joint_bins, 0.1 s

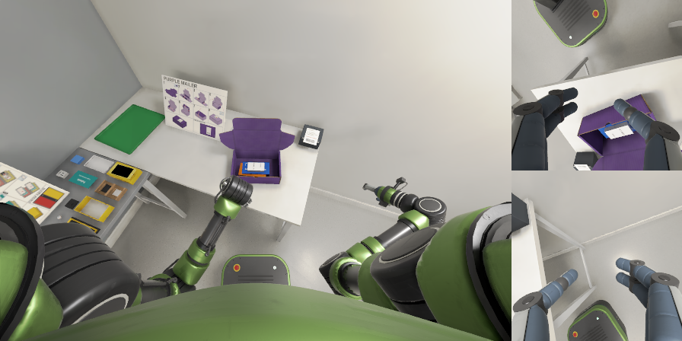R joints 60 0 105 57 -100 68, 417 -520 157, 48 -13 -87, -53 -83 -17, 54, tips 0 -36 145, 12 35 147, -12 35 147. L joints -34 -10 126 -34 -99 -102, 391 66 169, 9 -18 -98, 65 76 -8, 51, tips 0 33 144, 12 -35 146, -12 -35 146. Torso joints 737. Base. Head 0 60. Camera 99 -3 906, 50 0 -87, 0 -100 0

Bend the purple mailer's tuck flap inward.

120 128 126 130 130 119 110 128 128 128 128 128 128 128 128 128 129 131 127 131 128 141 122 128 128 128 128 128 128 128 128 128 128 128 128 128 128 128
